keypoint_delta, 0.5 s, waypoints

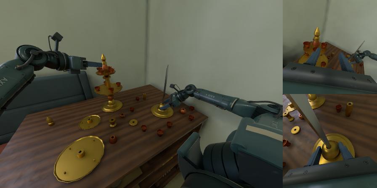R 151 392 546, -70 68 22, 31 1 95, 56. L -229 93 478, 52 24 82, 85 -2 -53, 60. Base. Head -39 29. Camera 441, 0 48 88, 100 0 0

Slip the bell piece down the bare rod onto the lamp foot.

R500506499496500489504500512 L500500500 E499500
